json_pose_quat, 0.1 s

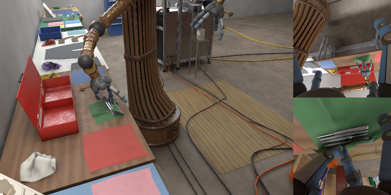R 198 -847 927, 24 29 -93, -1 96 29, 0, tips 0 -10 183, 116 0 177, 3 4 181, -116 0 177. L 561 -263 1240, -29 -18 -94, 94 -22 -25, 195, tips 0 110 179, 146 0 157, 0 -110 179, -146 0 157. Base. Camera 984 -1693 1599, -46 73 -51, 86 51 -3
{"right": {"position": [0.198, -0.847, 0.927], "rotation": [0.119, 0.012, 0.982, 0.148], "gripper": 0.000, "thumb": [0.000, -0.010, 0.183], "index": [0.116, 0.000, 0.177], "middle": [0.003, 0.004, 0.181], "ring": [-0.116, 0.000, 0.177]}, "left": {"position": [0.561, -0.263, 1.240], "rotation": [0.021, -0.762, -0.624, 0.173], "gripper": 0.195, "thumb": [0.000, 0.110, 0.179], "index": [0.146, 0.000, 0.157], "middle": [0.000, -0.110, 0.179], "ring": [-0.146, 0.000, 0.157]}, "base": [0.000, 0.000, 0.000]}

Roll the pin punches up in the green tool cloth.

{"right": {"rotation": [0.118, 0.012, 0.982, 0.148], "thumb": [0.000, 0.014, 0.170], "index": [0.116, 0.000, 0.176], "middle": [0.000, -0.022, 0.166]}, "left": {"position": [0.560, -0.263, 1.241], "index": [0.146, 0.000, 0.158]}}
